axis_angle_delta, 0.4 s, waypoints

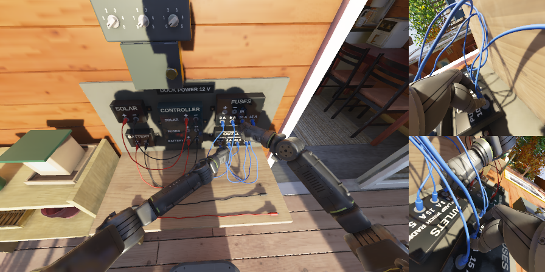R 593 -201 226, 97 0 -24, 0 100 0, 12, tips 13 22 104, 12 57 105, 5 37 62, -9 34 56, -18 33 50. L 590 -112 89, 95 0 -31, 0 100 0, 1, tips 14 -30 104, 13 -50 105, 5 -38 53, -9 -36 47, -18 -35 43. Base. Camera 134 -6 653, 70 -4 -71, -6 -100 0

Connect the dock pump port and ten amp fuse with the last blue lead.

right position: 0.0 0.0 0.0; gripper: 1.2; thumb: 0.0 -0.1 0.0; index: 0.0 0.0 0.0; middle: 0.0 0.0 0.0; ring: 0.0 0.0 0.0; little: 0.0 0.0 0.0
left position: 0.4 -0.1 0.2; gripper: 0.0; thumb: 0.0 -1.5 -0.6; index: 0.3 1.6 -0.7; middle: 0.0 0.0 0.0; ring: 0.0 0.0 -0.1; little: 0.1 0.1 0.1
base: 0.0 0.0 0.0
